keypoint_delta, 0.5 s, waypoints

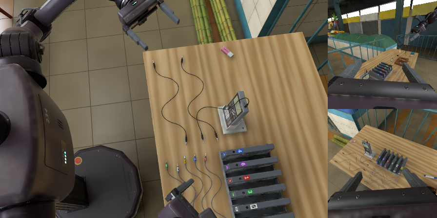R 98 658 23, 52 73 44, 67 -3 -74, 110. L -9 669 486, 67 7 -74, -74 9 -67, 110. Base. Camera 1141, 0 93 36, 100 0 0

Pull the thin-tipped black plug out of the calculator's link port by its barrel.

R498499501500501499500500499 L498500500500499501500499501 B528492500
